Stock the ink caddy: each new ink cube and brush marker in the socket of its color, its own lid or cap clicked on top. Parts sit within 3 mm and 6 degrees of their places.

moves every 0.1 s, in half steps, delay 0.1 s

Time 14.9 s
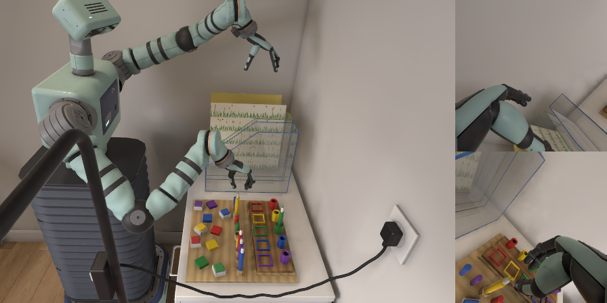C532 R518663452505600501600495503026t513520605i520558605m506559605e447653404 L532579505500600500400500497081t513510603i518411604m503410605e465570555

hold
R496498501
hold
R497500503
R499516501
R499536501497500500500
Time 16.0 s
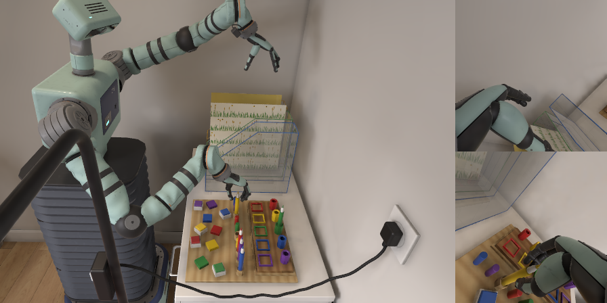C532 R517678452504600499600496503019t513524605i520555605m506555605e440658403 L532579505500600500400500497081t513510603i518411604m503410605e465570555

Rt500505500i500495500m500495500
Rt499505500i500495500m500495500
R497496500t499505500i500495500m500495500
Rt500500499i500494500m500500499
Rt500504499i499499500m500498499
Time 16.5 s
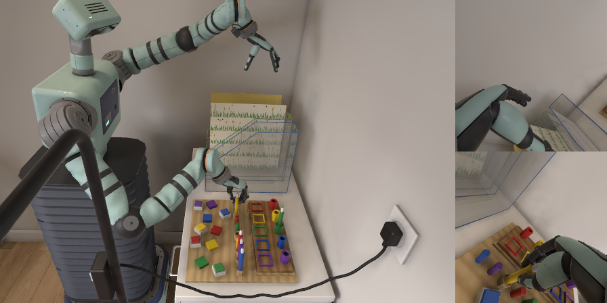C532 R517679453504600499600496503009t513528605i520549606m506550606e440658403 L532579505500600500400500497081t513510603i518411604m503410605e465570555

R499480501t501509497i499498499m499496498
R499452501
R506432500t501507498
R518424499
R542434495
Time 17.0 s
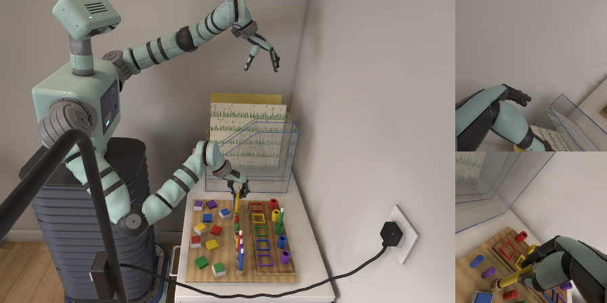C532 R519668452504600500600496503007t513530605i520549606m505550605e446654404 L532579505500600500400500497081t513510603i518411604m503410605e465570555

R574456490
R594470487
R598474486501500499500t500507498i499497499
R592480486t500508498
R579490487i499496499
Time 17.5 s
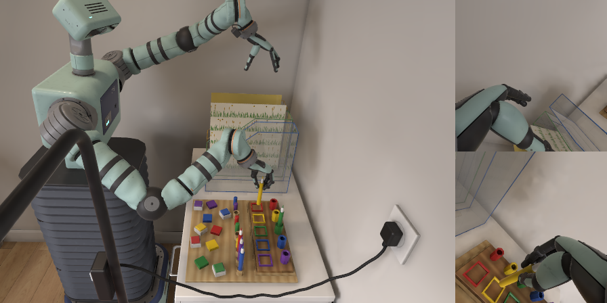C532 R541659449503600500600497503007t513530605i520549606m505550605e460640411 L533579505500600500400500497081t513510603i518411604m503410605e465570555

R555506491
R525522497i499496498
R507524499
hold
hold
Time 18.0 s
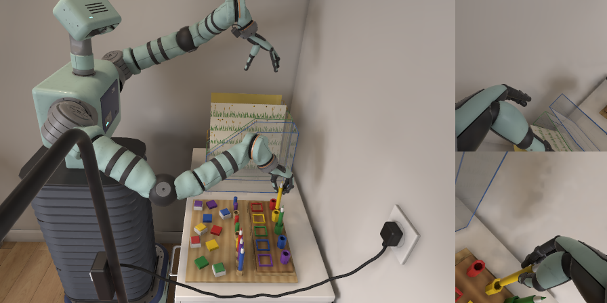C532 R552663447504600500600496503007t513530605i520548605m505550605e462637414 L532579505500600500400500497081t513510603i518411604m503410605e465569555

hold
hold
R497516503497502500500
R497534503494502503500
R496540501
